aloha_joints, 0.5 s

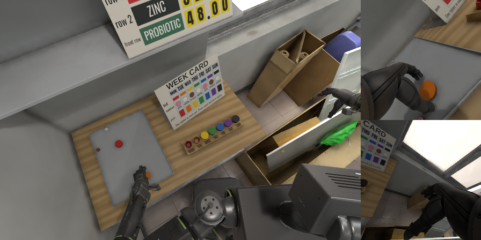R joints 158 81 -129 128 89 -80 45, 418 -313 372, 0 0 -100, 100 0 0, 81, tips 13 -10 103, 18 89 104, 3 90 105, -11 90 102, -24 88 86. L joints 76 125 -126 125 16 -19 67, 219 490 33, 0 -1 -100, -96 -29 0, 64, tips 12 -1 104, 20 -77 105, 6 -77 105, -8 -33 56, -18 -32 50. Torso joints 735. Base. Camera 122 282 1009, 39 0 -92, -6 -100 -3
[1.331, 2.182, -2.204, 2.185, 0.284, -0.328, 1.171, 0.80, 0.012, -0.001, 0.104, 0.020, -0.077, 0.105, 0.006, -0.077, 0.105, -0.008, -0.033, 0.056, -0.018, -0.032, 0.050, 2.756, 1.411, -2.254, 2.226, 1.546, -1.404, 0.790, 1.00, 0.013, -0.010, 0.103, 0.018, 0.089, 0.104, 0.003, 0.090, 0.105, -0.011, 0.090, 0.102, -0.024, 0.088, 0.086, 0.735, 0.000, 0.000, 0.000]

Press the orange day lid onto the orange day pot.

[1.381, 2.168, -2.258, 2.165, 0.257, -0.339, 1.180, 0.63, 0.012, -0.010, 0.104, 0.020, -0.068, 0.105, 0.006, -0.069, 0.105, -0.008, -0.033, 0.056, -0.017, -0.033, 0.049, 2.756, 1.411, -2.254, 2.227, 1.545, -1.404, 0.790, 1.00, 0.013, -0.010, 0.103, 0.018, 0.089, 0.104, 0.003, 0.090, 0.105, -0.011, 0.090, 0.102, -0.024, 0.088, 0.086, 0.735, 0.000, 0.000, 0.000]
